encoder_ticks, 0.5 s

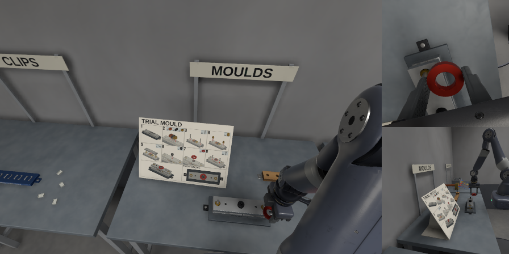R joints 10 31 122 -1 27 -107, 343 -50 113, 0 -1 -100, -99 -14 0, 48. Torso joints 586. Base. Camera 21 173 796, 70 17 -69, 24 -97 0
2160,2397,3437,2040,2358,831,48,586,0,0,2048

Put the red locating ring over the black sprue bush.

1954,2427,3394,2052,2371,1025,39,586,0,0,2048
